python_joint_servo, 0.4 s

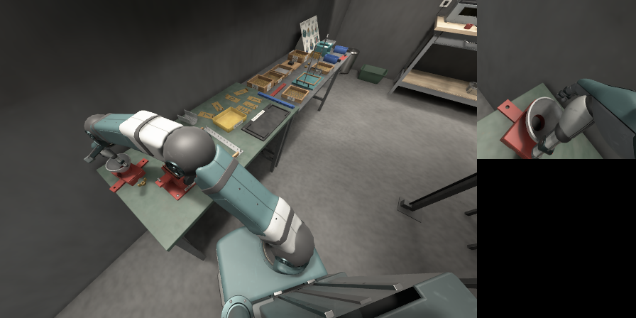R joints -48 43 65 35 -1, 530 548 124, 1 -1 -100, 65 76 0, 96, tips 15 -12 123, 21 105 124, 4 106 125. Torso joints 504. Base. Camera 12 154 648, 59 -15 -79, -25 -97 0
arm.servo_j([-0.842, 0.755, 1.136, 0.604, -0.022])
arm.gripper.move(0.096)
arm.move_thumb(0.015, -0.012, 0.123)
arm.move_index(0.021, 0.105, 0.124)
arm.move_middle(0.004, 0.106, 0.125)
torso.move(0.504)
base.move(0.000, 0.000, 0.000)

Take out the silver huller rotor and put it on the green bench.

arm.servo_j([-0.792, 0.545, 1.396, 0.558, -0.012])
arm.move_thumb(0.015, -0.011, 0.124)
arm.move_index(0.021, 0.105, 0.125)
arm.move_middle(0.004, 0.107, 0.125)
